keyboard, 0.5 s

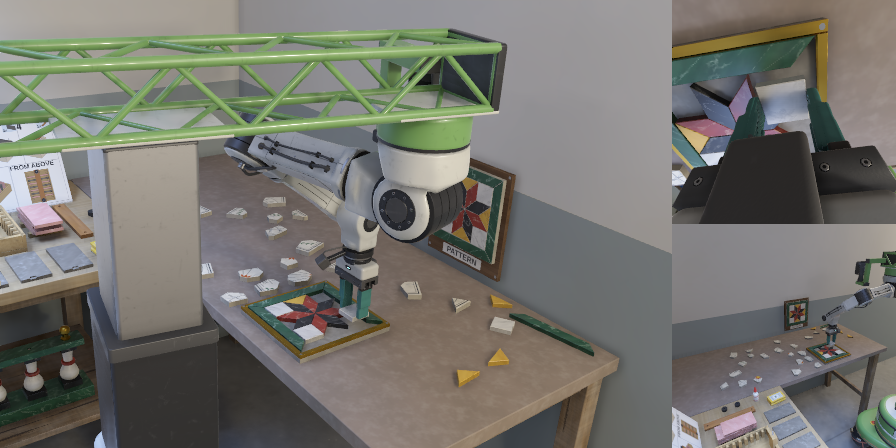R 81 839 1471, 0 100 0, 62 0 -79, 48. Base. Camera 897, 2 40 92, 100 -5 0

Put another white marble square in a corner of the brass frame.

> a8 f7 w6 x10
